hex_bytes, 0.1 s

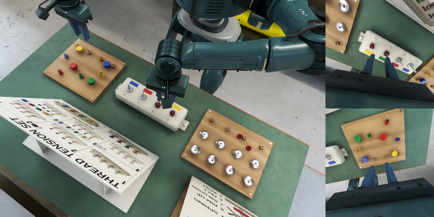R -265 557 553, 0 100 0, -85 0 52, 30. L 26 594 322, 0 100 0, -96 0 28, 30. Base. Camera 706, 2 90 44, 100 -3 0

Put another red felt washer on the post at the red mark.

800800800800800800BAC8506E17FB8087F1644BB4800800800
